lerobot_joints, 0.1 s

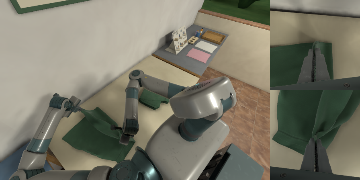R joints 80 -7 -102 131 -115 97 102, 310 102 124, 22 5 -97, 59 -80 9, 3. L joints 58 48 -53 109 69 -82 70, 655 239 179, 33 -28 -90, 27 -89 38, 4. Torso joints 756. Base. Camera 58 263 955, 48 -45 -75, -64 -77 5
{"right_j1.pos": 80.3, "right_j2.pos": -7.1, "right_j3.pos": -101.8, "right_j4.pos": 131.4, "right_j5.pos": -115.1, "right_j6.pos": 96.5, "right_j7.pos": 102.1, "right_grip.pos": 3, "left_j1.pos": 57.9, "left_j2.pos": 48.5, "left_j3.pos": -53.3, "left_j4.pos": 108.7, "left_j5.pos": 68.8, "left_j6.pos": -81.6, "left_j7.pos": 70.3, "left_grip.pos": 3, "t1.pos": 756.2, "forward.pos": 0.0, "left.pos": 0.0, "turn_left.pos": 0.0}

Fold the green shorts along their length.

{"right_j1.pos": 81.4, "right_j2.pos": -10.7, "right_j3.pos": -104.9, "right_j4.pos": 129.1, "right_j5.pos": -117.0, "right_j6.pos": 94.3, "right_j7.pos": 94.8, "right_grip.pos": 0, "left_j1.pos": 53.3, "left_j2.pos": 53.3, "left_j3.pos": -50.9, "left_j4.pos": 108.4, "left_j5.pos": 72.3, "left_j6.pos": -75.4, "left_j7.pos": 65.2, "left_grip.pos": 5, "t1.pos": 756.5, "forward.pos": 0.0, "left.pos": 0.0, "turn_left.pos": 0.0}
